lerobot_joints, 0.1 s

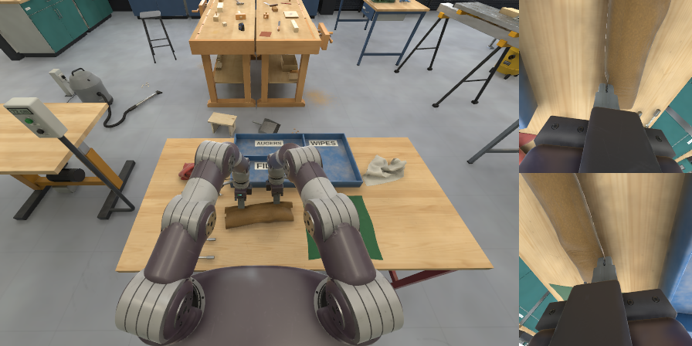R joints -14 75 5 63 1 52 -78, 497 -79 843, -25 -5 -97, 97 1 -25, 2. L joints -14 79 -8 78 2 46 -78, 476 83 841, -26 4 -96, -96 0 26, 2. Torso joints 800. Base. Head 0 52. Camera 20 0 1669, 61 0 -79, 0 -100 0
{"right_j1.pos": -13.9, "right_j2.pos": 75.4, "right_j3.pos": 5.0, "right_j4.pos": 62.8, "right_j5.pos": 0.6, "right_j6.pos": 51.6, "right_j7.pos": -77.6, "right_grip.pos": 2, "left_j1.pos": -13.8, "left_j2.pos": 78.8, "left_j3.pos": -7.7, "left_j4.pos": 78.2, "left_j5.pos": 1.7, "left_j6.pos": 46.0, "left_j7.pos": -77.7, "left_grip.pos": 2, "t1.pos": 800.4, "forward.pos": 0.0, "left.pos": 0.0, "turn_left.pos": 0.0, "pan.pos": 0.0, "tilt.pos": 52.1}

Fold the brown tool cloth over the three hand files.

{"right_j1.pos": -13.8, "right_j2.pos": 74.5, "right_j3.pos": 5.2, "right_j4.pos": 63.5, "right_j5.pos": 0.4, "right_j6.pos": 51.1, "right_j7.pos": -77.6, "right_grip.pos": 42, "left_j1.pos": -13.8, "left_j2.pos": 78.1, "left_j3.pos": -7.6, "left_j4.pos": 78.8, "left_j5.pos": 1.6, "left_j6.pos": 45.5, "left_j7.pos": -77.6, "left_grip.pos": 43, "t1.pos": 800.5, "forward.pos": -0.1, "left.pos": 0.0, "turn_left.pos": 0.0, "pan.pos": 0.0, "tilt.pos": 52.1}
